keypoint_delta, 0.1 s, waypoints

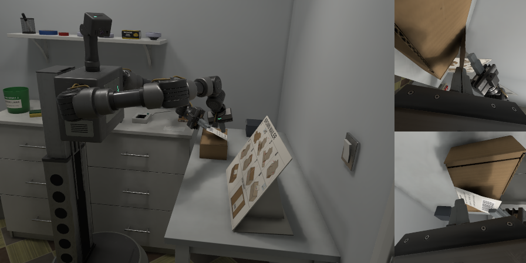R 146 497 1410, 25 84 48, -97 24 9, 0. L 70 505 1462, 60 23 -76, 33 -94 -3, 0. Base. Camera 628, 1 34 94, 100 -4 0

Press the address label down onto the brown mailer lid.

R509529538504501497504501497 L497512500494521501489519501 B500500500
